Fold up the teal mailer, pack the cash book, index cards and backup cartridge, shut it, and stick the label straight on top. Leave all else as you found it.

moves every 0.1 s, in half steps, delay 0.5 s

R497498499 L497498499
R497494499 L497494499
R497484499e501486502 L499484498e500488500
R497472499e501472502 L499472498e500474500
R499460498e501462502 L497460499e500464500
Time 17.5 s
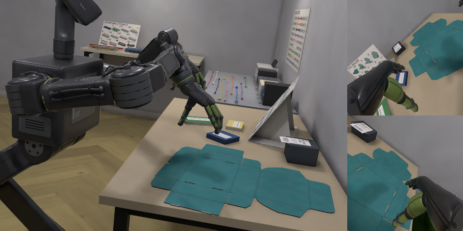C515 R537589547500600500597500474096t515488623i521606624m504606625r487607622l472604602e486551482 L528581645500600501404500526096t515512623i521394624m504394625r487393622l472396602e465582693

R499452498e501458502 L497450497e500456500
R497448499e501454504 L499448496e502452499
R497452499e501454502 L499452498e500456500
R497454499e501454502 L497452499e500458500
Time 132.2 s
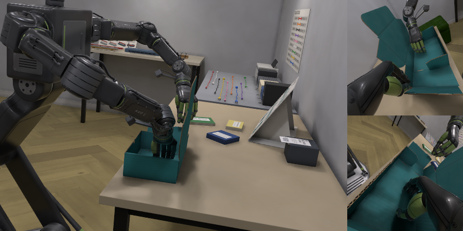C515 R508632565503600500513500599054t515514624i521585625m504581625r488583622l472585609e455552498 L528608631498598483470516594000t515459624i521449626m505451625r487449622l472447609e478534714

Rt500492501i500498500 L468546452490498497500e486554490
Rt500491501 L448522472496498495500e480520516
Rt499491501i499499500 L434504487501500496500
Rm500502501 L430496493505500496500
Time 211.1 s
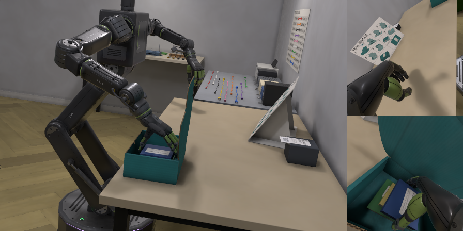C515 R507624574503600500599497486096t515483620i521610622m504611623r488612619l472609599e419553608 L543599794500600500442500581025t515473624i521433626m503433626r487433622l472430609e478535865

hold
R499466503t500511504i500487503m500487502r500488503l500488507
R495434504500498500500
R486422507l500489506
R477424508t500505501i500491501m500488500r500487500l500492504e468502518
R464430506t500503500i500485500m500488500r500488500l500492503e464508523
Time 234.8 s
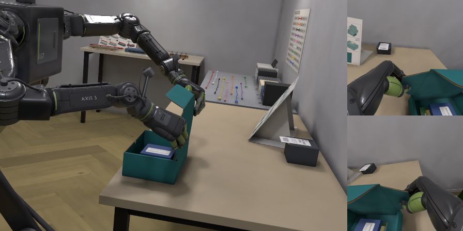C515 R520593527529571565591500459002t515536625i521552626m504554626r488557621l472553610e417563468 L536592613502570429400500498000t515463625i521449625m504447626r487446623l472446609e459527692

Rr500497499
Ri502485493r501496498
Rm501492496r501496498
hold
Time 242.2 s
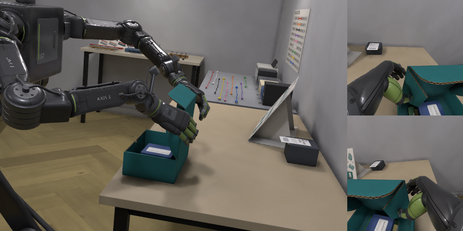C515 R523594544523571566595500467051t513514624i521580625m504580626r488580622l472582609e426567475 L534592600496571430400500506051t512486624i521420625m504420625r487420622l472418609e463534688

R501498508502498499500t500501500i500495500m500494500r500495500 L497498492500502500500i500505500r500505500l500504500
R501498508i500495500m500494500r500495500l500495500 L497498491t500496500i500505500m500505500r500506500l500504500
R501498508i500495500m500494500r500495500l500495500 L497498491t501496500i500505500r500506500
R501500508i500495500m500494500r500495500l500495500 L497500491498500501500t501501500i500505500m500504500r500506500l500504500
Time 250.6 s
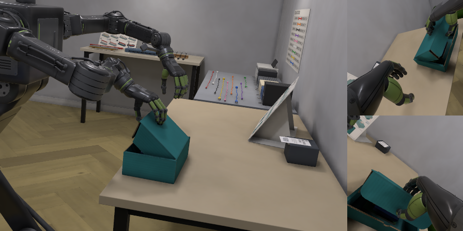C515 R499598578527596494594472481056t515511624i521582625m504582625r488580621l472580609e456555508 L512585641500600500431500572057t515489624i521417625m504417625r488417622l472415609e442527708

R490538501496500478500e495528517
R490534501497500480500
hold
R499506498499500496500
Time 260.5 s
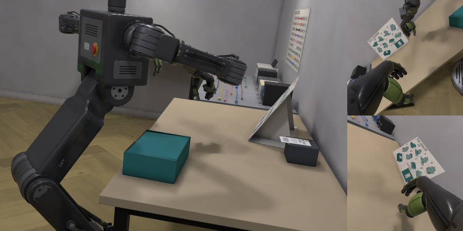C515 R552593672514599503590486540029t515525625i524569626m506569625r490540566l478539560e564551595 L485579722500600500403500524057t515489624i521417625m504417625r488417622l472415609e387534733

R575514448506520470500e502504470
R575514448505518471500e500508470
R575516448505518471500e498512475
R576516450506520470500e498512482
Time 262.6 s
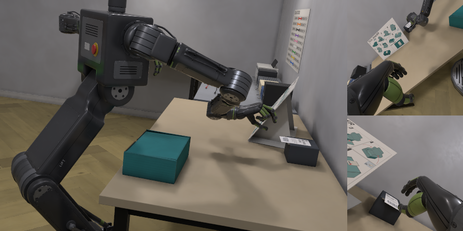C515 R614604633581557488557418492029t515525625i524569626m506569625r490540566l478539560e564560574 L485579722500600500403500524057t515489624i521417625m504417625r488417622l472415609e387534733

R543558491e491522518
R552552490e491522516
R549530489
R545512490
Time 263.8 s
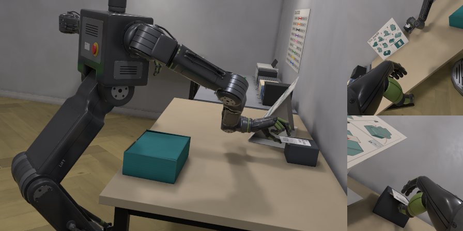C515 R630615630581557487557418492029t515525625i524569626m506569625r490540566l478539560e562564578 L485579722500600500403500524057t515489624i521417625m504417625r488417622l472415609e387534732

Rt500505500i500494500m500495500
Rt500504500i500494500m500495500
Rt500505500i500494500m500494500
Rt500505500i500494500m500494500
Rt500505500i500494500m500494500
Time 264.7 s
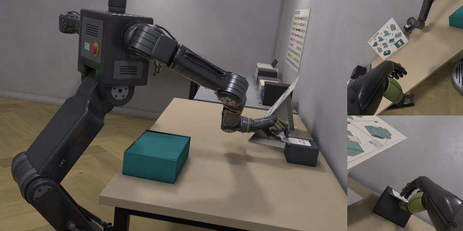C515 R630615631581557488557418492009t515534625i524557626m506559626r490540566l478539560e562564578 L485579722500600500403500524057t515489624i521417625m504417625r488417622l472415609e387534733

Rt501513495i498491497m499494496r500500497l501500497
Rt502518492i497489495m499492494
Rt502517493m499492496r500500497
R499498498r500500497l501500497
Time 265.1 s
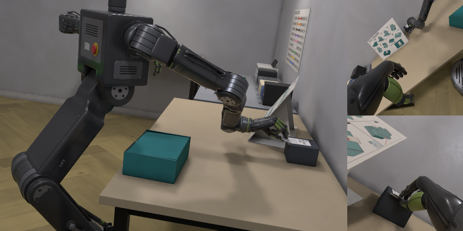C515 R630615631581557488557418492000t515538625i524553627m506553626r490540566l478539560e562564578 L485579722500600500403500524057t515489624i521417625m504417625r488417622l472415609e387534733

R497496497
R495494498r500500497
R493492498r500501497l500500498
R493492498l500500498
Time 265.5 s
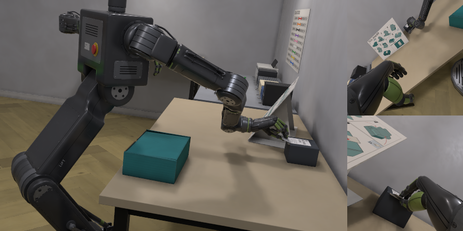C515 R630615631581557488557418492000t515540624i524552626m506552625r490540563l479539557e562564578 L485579722500600500403500524057t515489624i521417625m504417625r488417622l472415609e387534733

hold
Rr500501498l500501498 L499498498
hold
hold
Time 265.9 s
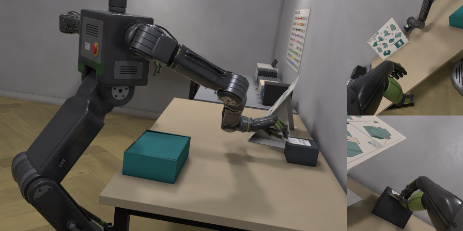C515 R630614630581557488557418492000t515540624i524552626m506552625r490540560l479539555e563563577 L485579722500600500403500524057t515489624i521417625m504417625r488417622l472415609e387534733

Rr499501499l500501499 Lt505498501i500496500m500499500
Lt529483499i501484499m500488502r499495500l500499500
Lt550460487i503464491m500464499r498479499l497492498
R499498498 Lt550438469i504453481m500443487r497458491l493480492
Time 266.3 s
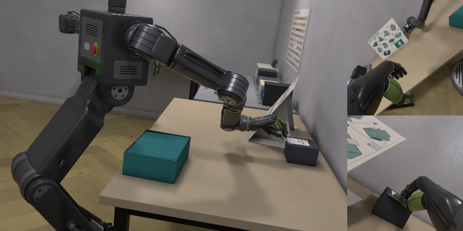C515 R629614631581557488557418492000t515541624i524551625m506552625r490541558l479540552e563563577 L485579722500600500403500524057t515489624i521417625m504417625r488417622l472415609e387534732

Lt522429456i504457475m501449481r496453484l490471484
Lt492441459m501470483r497465483l492474483
Lt484466476i502489489m501489491r498483488l495483486
Lt487485489i501496495m500492491r499492492
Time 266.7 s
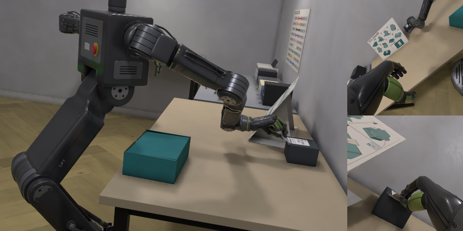C515 R629614631581557488557418492000t515541624i524551625m506552625r490542556l478541551e563563577 L485579722500600500403500524058t532482625i522408625m504410627r487414622l472415609e387534733

Lt495495497r499494494l498495494
R496488499 Lt497498500m500495495r500494494
R485468501
R475448502501500496500e511474488
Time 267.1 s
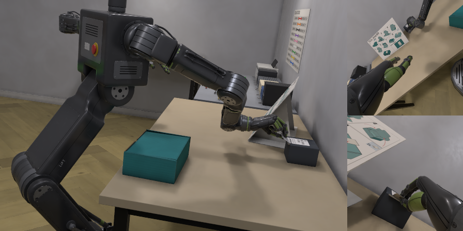C515 R629614631581557488557418492000t515541624i524551625m506551625r490542556l478541551e563563577 L485579722500600500403500524033t565404579i526359600m504354609r483364606l462384593e387534733

R470434500499500490500e511470490
R470424500497500486500e511468490
R473418501497500486500e510470492
R479410501499500490500e511462488
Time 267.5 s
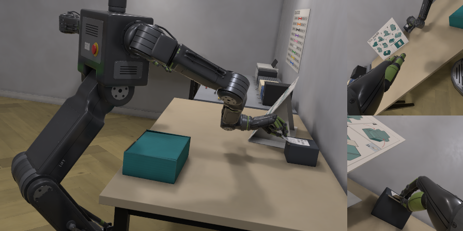C515 R629612631581557487557418492000t515541624i524551625m506551625r490542556l478541551e563563577 L485579722500600500403500524029t557396574i527357597m504347602r482356598l460378585e387534733

R489402500500502494500e511454483
R495422498e508462487
R497462497t503510496i498493497r500501499l500501500
Rt503509497i498494498m500495497
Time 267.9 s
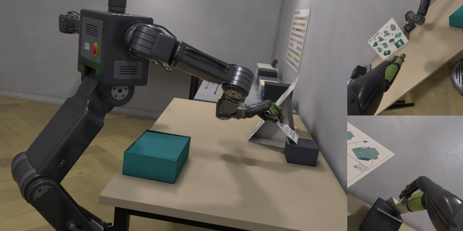C515 R622597632585551487550414493000t514543623i524550625m506551625r490542556l478541551e565556574 L485579722500600500403500524030t556396574i527357597m504346602r483355598l460377585e387534733

Rt503508497
hold
Rm499496498 B498501497
B493503489
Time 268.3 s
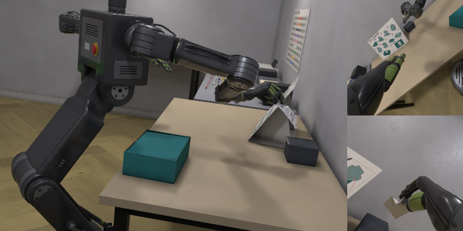C515 R620579632587547486547412493000t514543623i524550625m506551625r490542556l478541551e567547570 L485579722500600500403500524030t556396574i527357597m504346602r483355598l460377585e387534733

B486505478
B478508466
B471512455
B465515446
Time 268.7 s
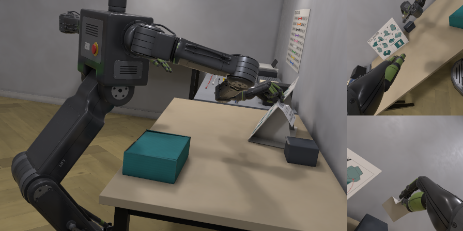C515 R620579632587547486547412493000t514542623i524550625m506551624r490543556l478542551e567547570 L485579722500600500403500524030t556396574i527357597m504346602r483355598l460377585e387534733

B460516438
B456518432
B454520427
B452521424
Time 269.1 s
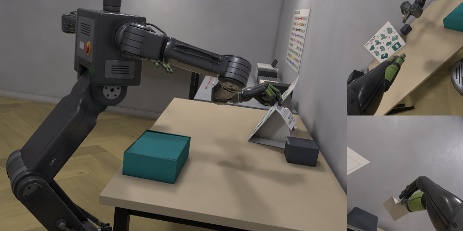C515 R614580617586548479546412489000t514542623i524550625m505551624r490543556l478542551e558547562 L486579718500600500405500532030t556396574i527357597m504346602r483355598l460377585e388534735

B451522423
B452521424
B454520427
B457519432
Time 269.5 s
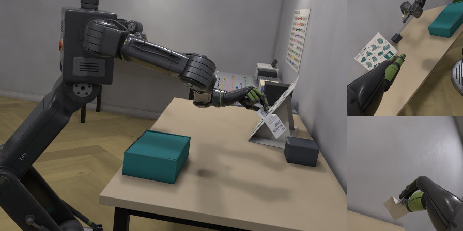C515 R591579583580547463543412480000t514542623i524550625m505551624r490543556l478542551e528547541 L485579707500600500413500550030t556396574i527357597m504346602r483355598l460377585e393534743

B460517438
B465514446
B472512455
B479509466
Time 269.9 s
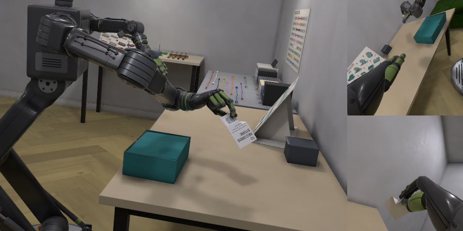C515 R557579550569547446537412471000t514542623i524550625m505551624r490543556l478542551e486547524 L482579695500600500427500569030t556396574i527357597m504346602r483355598l460377585e402534751

R504502499500500500500 B485505477
B493502489
hold
hold
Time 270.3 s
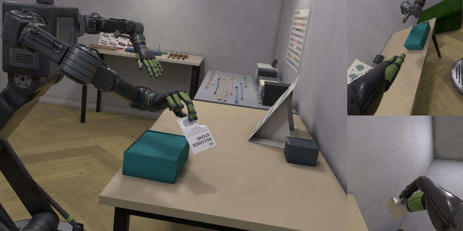C515 R525579531558547434531412465000t514542623i524550625m505551624r490543556l478542551e449547517 L478579687500600500441500581030t556396574i527357597m504346602r483355598l460377585e410534756

R501500497
hold
hold
Rt504508497i498493497
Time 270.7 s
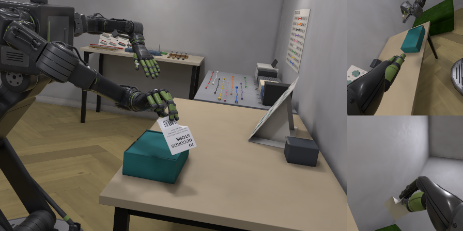C515 R514579526555547431529412463000t514542623i524550625m505551624r490543556l478542551e434547516 L477579684500600500446500584030t556396574i527357597m504346602r483355598l460377585e413534758

hold
hold
R485510535498484494500
R468522571495470491500
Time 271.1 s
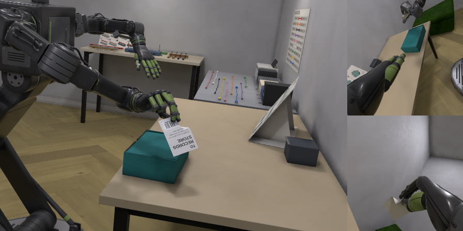C515 R515580525555547431529412463000t514542623i524550625m505551624r490543556l478542551e435547516 L478579684500600500445500584030t556396574i527357597m504346602r483355598l460377585e413534758

R462528584494464489500t504510497i498493497
R463528583494462489500t504511497i497492497m500495498e484546502
R465528582494462489500t504513495i497491496m500495497e472562499
R467528582494464489500t504513495m500494497e468566501
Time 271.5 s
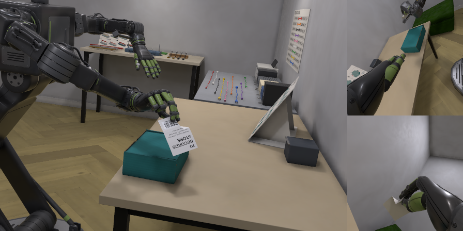C515 R515579526556547431529411464000t514542623i524549625m505551624r490543556l478542551e434547516 L477579684500600500445500584030t556396574i527357597m504346602r483355598l460377585e413534758

R467526582496464489500t505514495i497489496e468564505
R467526582496462489500m500494497e473552507
R467526582493462487500
R469524575494466489500
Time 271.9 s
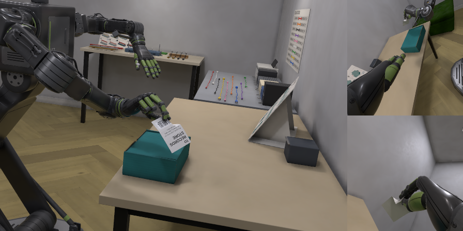C515 R508585546576539448531408476000t514542624i523550625m506551625r490543556l478542551e432554516 L477579684500600500445500584030t556396574i527357597m504346602r483355598l460377585e413534758

R480514545497478492500t505513495i498492496
Rt505512496i498493497m499496498
R499500498500498500500t504511496
Rt505512496i499495498
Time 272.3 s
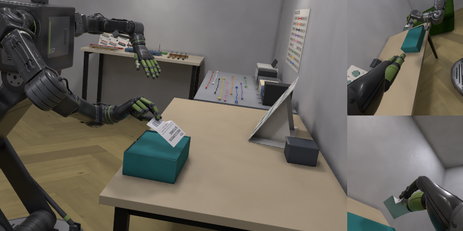C515 R502591565590530469528405489000t514542624i523549625m506550624r490543556l478542551e426567518 L477579684500600500445500584030t556396574i527357597m504346602r483355598l460377585e413534758

R499500496 L500500494500502500500
R497514486 L520518467496508499500
R498528475 L540536439490516497500
R498536482501500504500 L549544423490520497500
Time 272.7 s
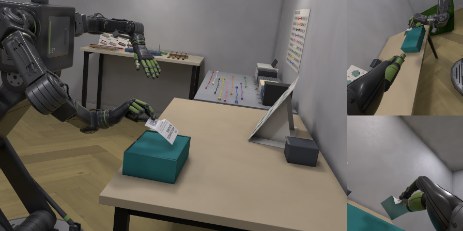C515 R499594574595526480525403494000t514541624i523548625m506550624r490543556l478542551e426570520 L477579684500600500445500584030t556396574i527357597m504346602r483355598l460377585e413534758

R494536496501500510500e500508506 L551544423490520495500
R490532508503500514500 L549544423490520495500
R488526513503500514500 L548544426488520496500
R486526514503500516500 L550544425488520496500
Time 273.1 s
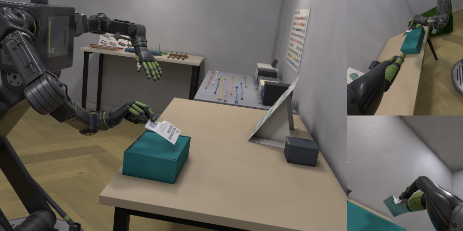C515 R499596572595526480525403495000t514541624i523547625m506550624r490543556l478542551e425570519 L481582679500600498449502586030t556396574i527357597m504346602r483355598l460377585e417533757

R489524510503500516500 L550544425490520495500
R493516505502500512500 L549544423490520495500
L549544423488518496500e566540434
R497498499 L550544425488518496500e561546427
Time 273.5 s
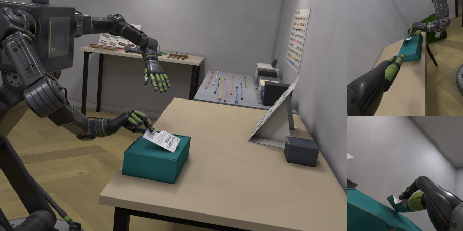C515 R498604572592533481533406493000t514541624i523547625m506550624r490543556l478542551e424572520 L492592663501600491463509592030t556396574i527357597m504346602r483355598l460377585e438531750

L551544427490520495500
L550544425490520495500
L546542431490518495500
L528524458492510496500
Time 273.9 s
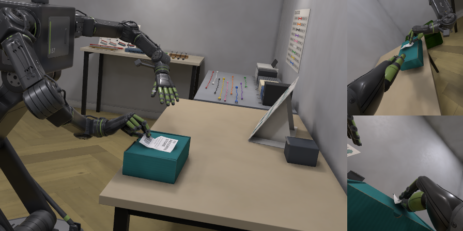C515 R496609574589543482542410492000t514541624i523547625m506550624r490543556l478542551e424574521 L504602646502598483478517596030t556396574i527357597m504346602r483355598l460377585e456536737

L506506487
Rt505513495
hold
hold
